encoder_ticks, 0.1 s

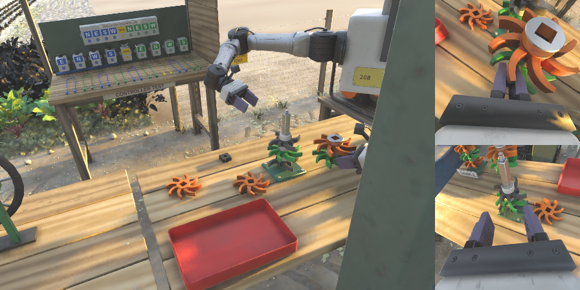R joints 93 102 -103 114 -28 64 -89, 343 -417 1030, 20 88 -42, 98 -22 0, 52. L joints 75 28 -95 104 118 -31 128, 442 -68 934, -17 -85 -50, -98 20 0, 9. Torso joints 312. Base. Camera 1286 -17 1491, -74 -43 -52, -46 88 -7
3103,3214,871,3346,1726,2772,1040,52,2902,2369,963,3227,3388,1692,3506,9,312,0,0,2048

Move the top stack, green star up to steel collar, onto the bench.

3104,3214,873,3346,1726,2773,1042,52,2855,2381,963,3200,3404,1689,3436,0,311,0,0,2048
